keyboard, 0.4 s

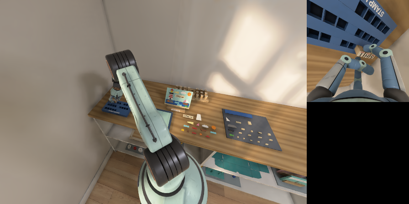R -317 673 675, -31 95 8, -91 -32 27, 35, tips 0 28 102, 21 12 147, -21 12 147. Base. Head -73 46. Camera 728, 0 72 70, 100 0 0

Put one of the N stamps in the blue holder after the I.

> d5 r27 s2 e1
